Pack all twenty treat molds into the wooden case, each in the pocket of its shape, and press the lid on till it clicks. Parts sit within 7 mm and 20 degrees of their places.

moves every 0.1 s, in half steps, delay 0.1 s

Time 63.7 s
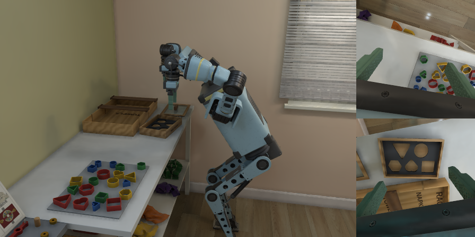C520 R483631760499600500487500401110e513603826 L494628647500600500486499401110e566595632

hold
R500494500e493506498 L500494500e497504492
R502482499e484510495 L502482499e491504480
R502466499501500502500e480502492 L502468499e487496475
R502454499e485492488 L502454499501500502500e487484479
R500448500e491484486 L502448499e489476487
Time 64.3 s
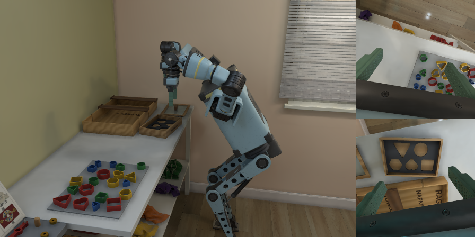C520 R483626760498600500488500401110e510604825 L494622647499600500486499401110e565595629

R500452500e496474489 L500452500e491470492
R500458500e503466495 L498458501e491468492
R500458500e505460496 L500458500e493466492
R500458500e506458498 L500458500e494466494
R498466501e506462500 L498466501e493468492
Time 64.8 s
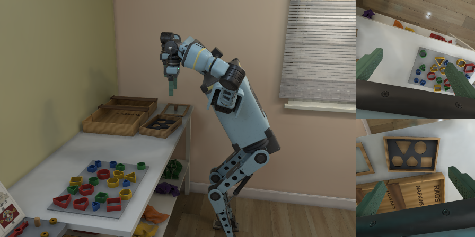C520 R483612760498600500487500401110e510596823 L495609647499600500486500401110e562587626

R496480501e501470504 L496480501499500498500e492474490
R496496501499500498500 Le491490492
hold
R500502500
hold
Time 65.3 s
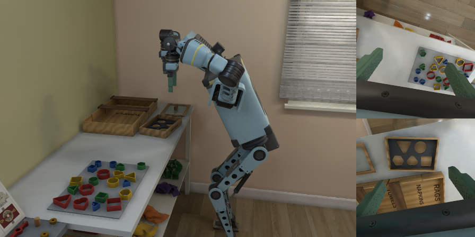C520 R482610760500600500487500401110e510591823 L494606647500600499486499401110e561582624

hold
B500501499
B498503494
B496507486
B493513477
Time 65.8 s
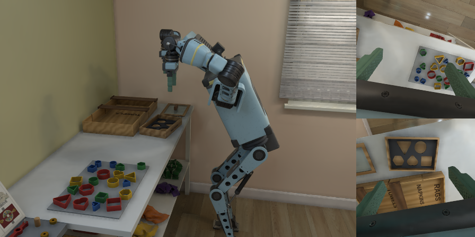C520 R483609761499600500486499401110e511590823 L493605647499600499485499401110e560582624

B491518468
B489522460
B487526454
B485530447
B485532442
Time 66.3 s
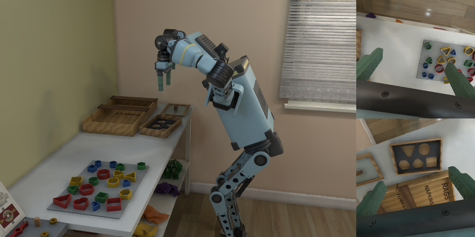C520 R489609764499600500472499404110e524590822 L483605650499600499471499404110e547582618

B484534438
B483536435
B482538433
B482538432
B483537433
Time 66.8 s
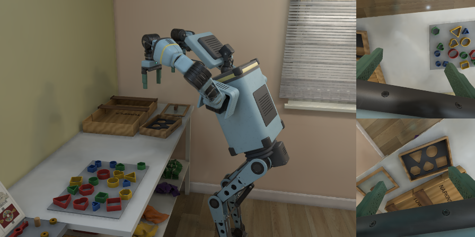C520 R501609767499600500449499414110e549590815 L467605658499600500448499414110e522582611

B483536434
B483535437
B485533442
L500500500 B486530447
B487526453
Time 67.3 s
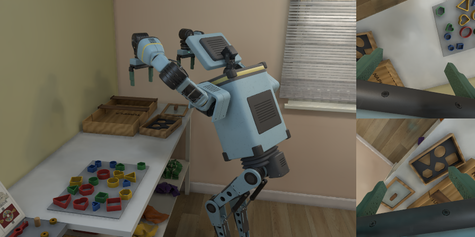C520 R512609767499600500430499428110e571590802 L453605669499600500429499429110e495582611

B489522459
B491518467
B493513476
B495508484
B498504492
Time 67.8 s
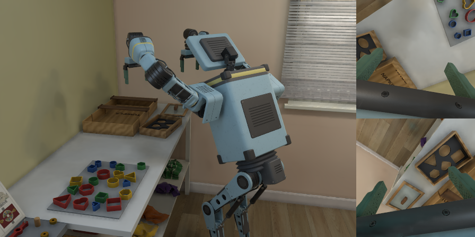C520 R518609766499600500421500438110e582590792 L447605677499600500421499439110e479582614

hold
hold
hold
hold
L495510491500500500460e506500492
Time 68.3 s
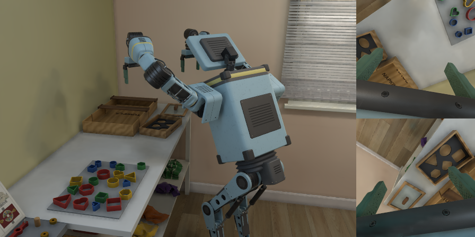C520 R519609766499600500421499439110e583590791 L447605678499600500420499440110e478582615

L485524480500502500460e513502483
L476542466500502500460e521504474
L468558454500502500460e523508467
L463566447500502500468e522514465
L462572443500502500500e516522465
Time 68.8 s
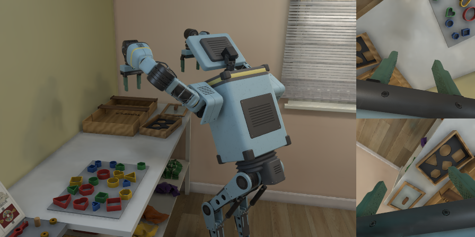C520 R519609766499600500421499439110e583590791 L441616669499600500419500441055e482583609

L462574443e505536465
L461574446500502500500e497542467
L461576448498504501500
L463578447498504501500
L466580450
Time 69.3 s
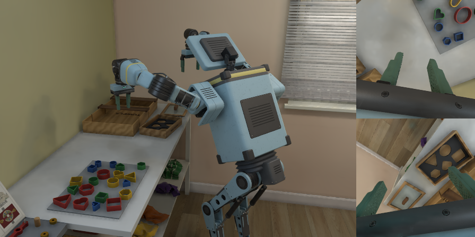C520 R519609766499600500421499439110e583590791 L430637654500600500418500443044e483593600

L467580452500502500500
L468582454
L468584456498502501500
L471586457498504501500
L475586462
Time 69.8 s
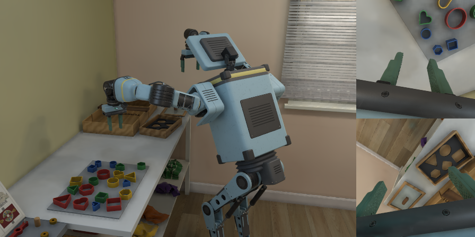C520 R519609766499600500421499439110e583590791 L421660641500600500417500445044e483600596

L479580469500502500500
L484570476
L489552485
L495534491499502503500
L499516496
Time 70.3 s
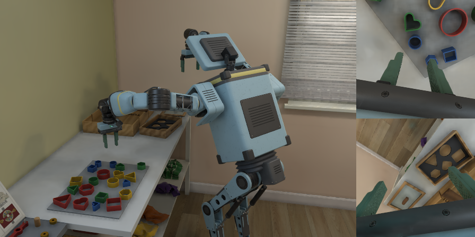C520 R519609766499600500421499439110e583590791 L416679634500600500416500446044e480605596

L500504500500500500500
hold
hold
L502516499
L503534501
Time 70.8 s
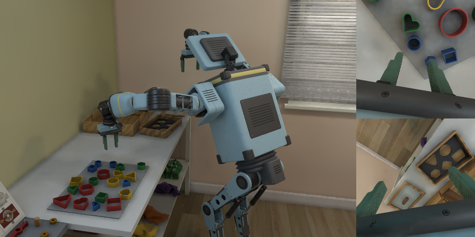C520 R519609766499600500421499439110e583590791 L416680634500600500416500446044e480606596

L503554503
L505566503
L504556501
L502536499
L500518500
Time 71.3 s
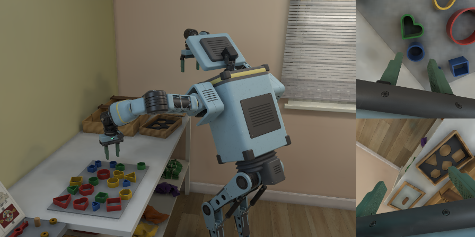C520 R519609766499600500421500439110e583590791 L417695634500600500416500446044e477609597

hold
L500500500
hold
L500502500
L500508500
L500516500
L500522500
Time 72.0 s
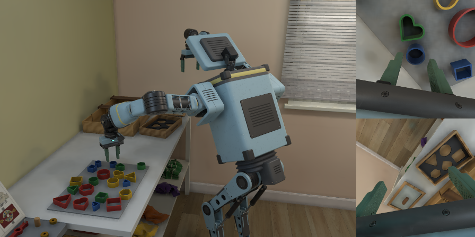C520 R519609766499600500421499439110e583590791 L417697634500600500416500446044e476610597

L500524500
L500520500
L500514500
L502508499
hold
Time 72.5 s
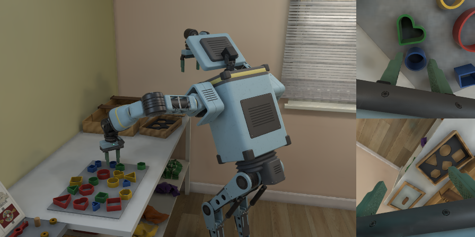C520 R519609766499600500421499439110e583590791 L417703634500600500416500446044e474611598

L500500500
hold
L500500500500500500486
hold
hold
hold
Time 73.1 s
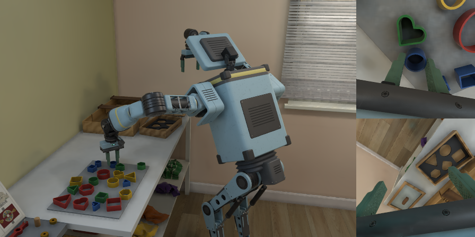C520 R519609766499600500421499439110e583590791 L417703634500600500416500446036e474611598

L500498500
L500484500
L501468502
L503450508
L508440518
L524448547500502500500
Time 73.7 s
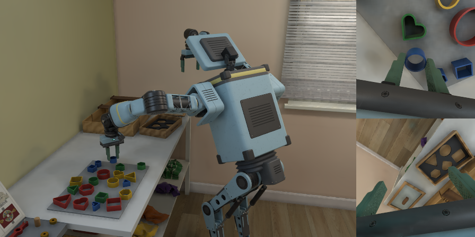C520 R519609766499600500421500439110e583590791 L418694636500600500416500446036e476609597

L538462576e499500503
L545478590e487514506
L549490595502502499500e477518514
L550498599
L551502597
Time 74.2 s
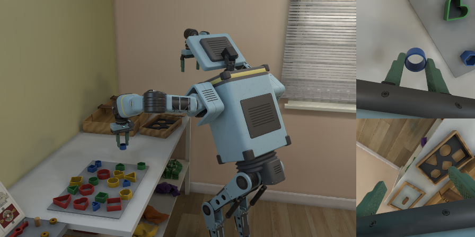C520 R519609766499600500421500439110e583590791 L429687657500600500415500448036e475609599

L550502599499502498500
L549500597
L549500595500502500500
L549500597
L551500597502502499500
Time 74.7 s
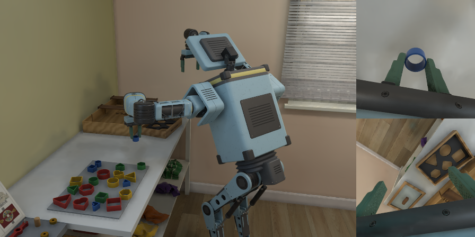C520 R519609766499600500421500439110e583590791 L442687684500600499414499449036e462624609

L551500597
L549500597500502500500e463590605
L549500597
L549500597500502500500e479556615
L551502597e484526609
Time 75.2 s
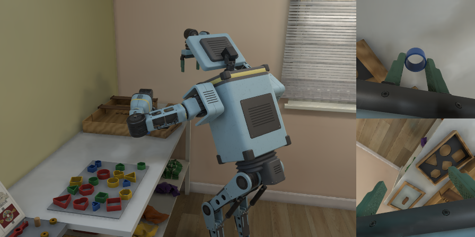C520 R519609766499600500421500439110e583590791 L456687711500600500413500450036e451650634

L551500597e485498606
L551500597502502499500e490482602
L551502597e499484604
L549502595500502500500e505480602
L544504588500502500500e511488595
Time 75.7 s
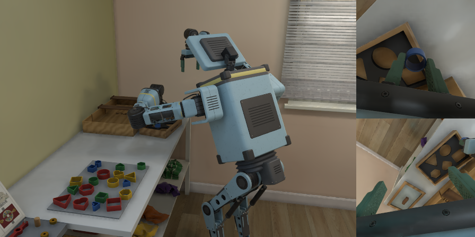C520 R519609766499600500421500439110e583590791 L470687738500600500413500451036e448651664

L538504576e517498581
L529508554502502499500
L520508533
L510506516
L502502506
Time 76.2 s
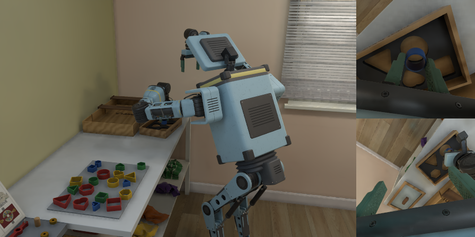C520 R519609766499600500421500439110e583590791 L478689754500600500412500453036e451650683

hold
hold
L498506501
L499516503
L501530502
L500540500
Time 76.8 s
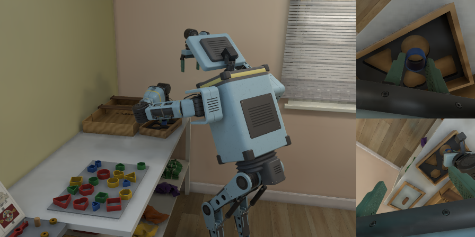C520 R519609766499600500421499439110e583590791 L477691755500600500412500453036e451651684

L500542500
L500538500
L500528500
L500516500
hold
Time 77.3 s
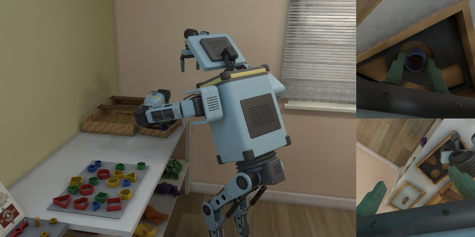C520 R519609766499600500421499439110e583590791 L477700755500600500412500453036e452655683

hold
L499500498500500500510
L499500498500500500507
L500500500
hold
